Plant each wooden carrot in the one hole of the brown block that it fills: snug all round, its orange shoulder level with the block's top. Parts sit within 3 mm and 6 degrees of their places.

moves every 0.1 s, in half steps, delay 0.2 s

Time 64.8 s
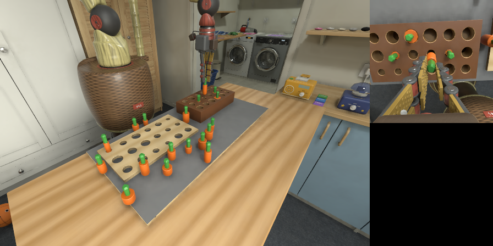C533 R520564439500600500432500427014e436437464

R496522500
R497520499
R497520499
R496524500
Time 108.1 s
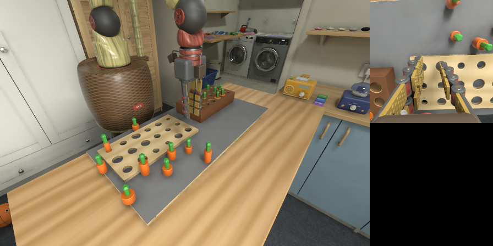C533 R501573372500600501432501427029e446434429

R491524466
R496514489
hold
hold
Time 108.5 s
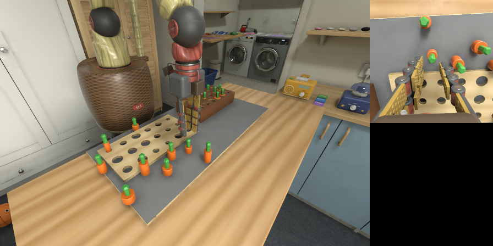C533 R499578357500600501432501427029e448440420

hold
R499512503
R499524503
R498532504
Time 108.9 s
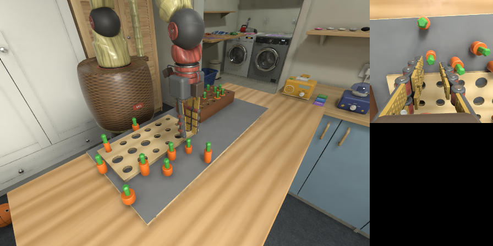C533 R498579357500600500432500427029e448441419

R498532501500500500471
R498530501
R498522501
R498508501
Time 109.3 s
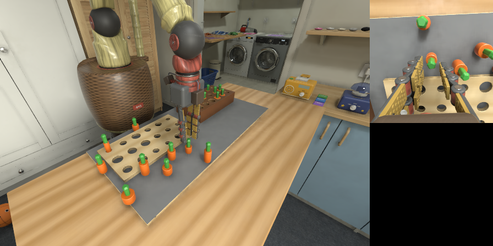C533 R499586357499600501432500427029e450444418

R497500502
hold
hold
hold
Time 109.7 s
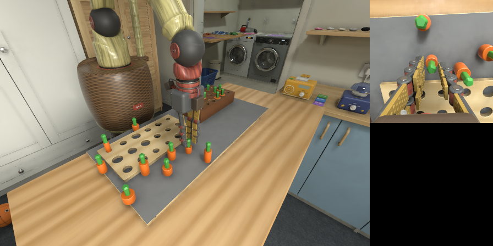C533 R499589357499600500432500427021e451446417

hold
R498482501
R500464504
R505448525
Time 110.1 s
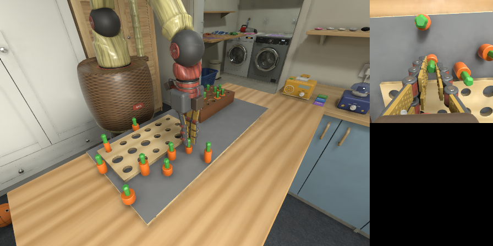C533 R499589357499600500432500427014e451446416

R512444551
R518448578
R526456594
R528466602
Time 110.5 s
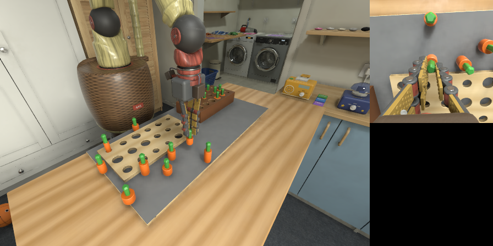C533 R500580362500600500432500427013e449440422

R528470602
R528474602
R528474602
R527474603
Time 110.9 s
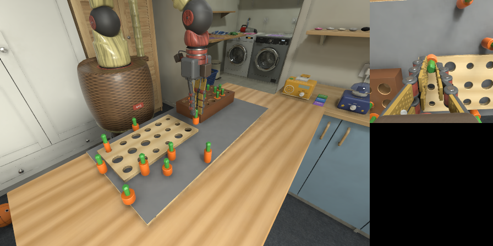C533 R507573382499600499432499427013e449432435

R528474605
R528474605
R527474603
R528474602
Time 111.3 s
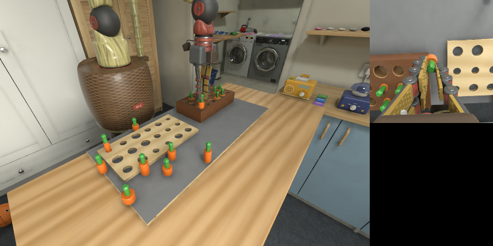C533 R514568404499600499432499427013e448427446

R528476605
R529480604
R529488604
R526508594
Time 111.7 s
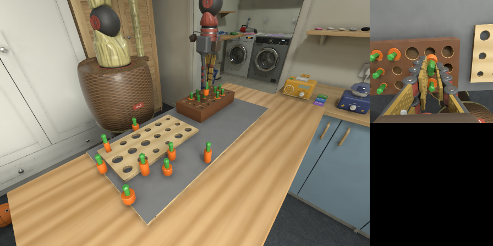C533 R521563425499600499432499427013e447424456

R519526579
R510536548
R504532519
R499518503
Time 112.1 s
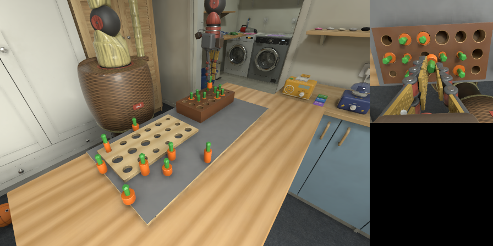C533 R527564445499600499432498427013e451425463

hold
Re489516502
hold
hold
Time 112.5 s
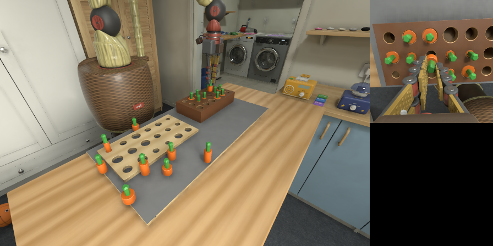C533 R528569447499600500432500427013e453427463

R498508501
R498518501
R497522499
R497520499
